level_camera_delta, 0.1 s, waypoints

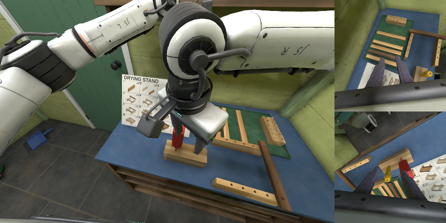R 61 287 172, 15 98 12, -64 0 77, 66. L 142 215 393, 59 81 9, 16 0 -99, 32. Base. Head 5 45. Camera 1357, 0 71 71, 100 0 0

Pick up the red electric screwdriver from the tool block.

R476528514508463496500 L501500499500500500500 E501497
